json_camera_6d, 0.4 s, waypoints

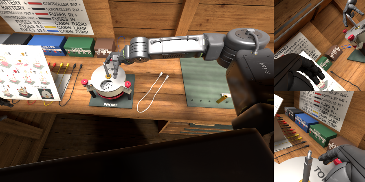R -121 -102 553, -44 63 64, -46 -77 44, 81, tips 12 -11 103, 20 88 105, 5 90 105, -8 34 56, -18 33 50. L -478 73 433, 15 11 98, -33 94 -5, 32, tips 13 -17 105, 20 -62 105, 5 -61 105, -8 -34 56, -18 -33 50. Base. Camera 1444, 0 -50 -87
{"right": {"position": [-0.121, -0.102, 0.553], "rotation": [-0.772, 0.105, -0.627, -0.460, -0.772, 0.438], "gripper": 0.081, "thumb": [0.012, -0.011, 0.103], "index": [0.020, 0.088, 0.105], "middle": [0.005, 0.090, 0.105], "ring": [-0.008, 0.034, 0.056], "little": [-0.018, 0.033, 0.050]}, "left": {"position": [-0.478, 0.073, 0.433], "rotation": [0.931, 0.317, -0.182, -0.331, 0.942, -0.054], "gripper": 0.032, "thumb": [0.013, -0.017, 0.105], "index": [0.020, -0.062, 0.105], "middle": [0.005, -0.061, 0.105], "ring": [-0.008, -0.034, 0.056], "little": [-0.018, -0.033, 0.050]}, "base": [0.000, 0.000, 0.000]}

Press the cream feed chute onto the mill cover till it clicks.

{"right": {"position": [-0.083, -0.114, 0.542], "rotation": [-0.788, 0.100, -0.607, -0.445, -0.774, 0.450], "gripper": 0.075, "thumb": [0.012, -0.006, 0.104], "index": [0.020, 0.083, 0.105], "middle": [0.005, 0.085, 0.105], "ring": [-0.008, 0.034, 0.056], "little": [-0.018, 0.033, 0.050]}, "left": {"position": [-0.478, 0.073, 0.433], "rotation": [0.931, 0.317, -0.182, -0.332, 0.942, -0.054], "gripper": 0.032, "thumb": [0.013, -0.017, 0.104], "index": [0.020, -0.062, 0.105], "middle": [0.005, -0.061, 0.105], "ring": [-0.008, -0.034, 0.056], "little": [-0.018, -0.033, 0.050]}, "base": [0.000, 0.000, 0.000]}
